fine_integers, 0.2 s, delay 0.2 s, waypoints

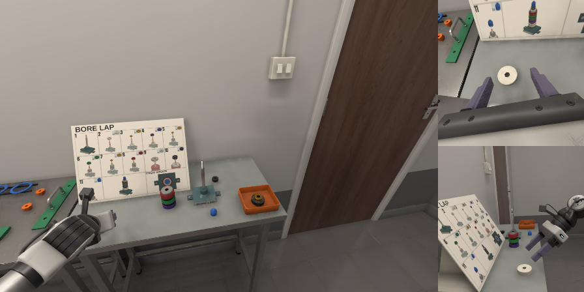R 709 259 66, 74 18 -65, 25 -97 1, 72. Base. Camera 259 -19 551, 85 -19 -50, -22 -98 0
70923,25873,6617,-27466,-3480,-12636,7246,0,0,0

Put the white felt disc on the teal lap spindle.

70833,25849,5981,-27447,-3494,-12631,7246,-27,-35,-2
